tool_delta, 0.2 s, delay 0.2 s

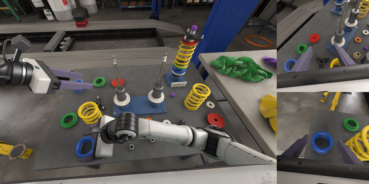R -216 493 109, -71 71 -4, -6 0 100, 99. L -221 326 311, 48 70 52, 73 0 -68, 72. Base. Head -3 52. Camera 1281, 0 79 61, 100 0 0

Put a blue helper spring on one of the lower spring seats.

R486500531 B500500500
